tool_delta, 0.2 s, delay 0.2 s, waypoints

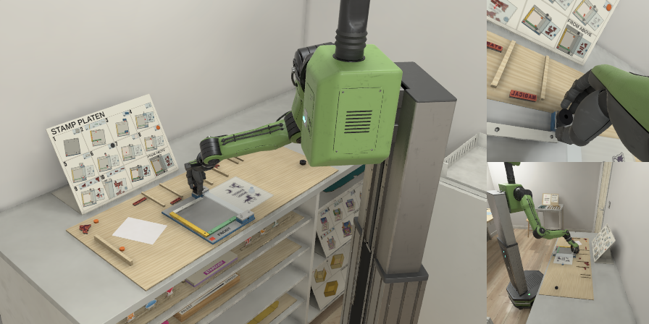R -142 1016 1630, 2 100 3, -45 -2 89, 29, tips 15 24 124, 23 69 125, 6 69 125, -10 40 66. Base. Camera 1067, 1 49 87, 100 -2 0

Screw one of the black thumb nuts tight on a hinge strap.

R502501502501501503477t500507500i501497500m500493500r500501500 B500500500
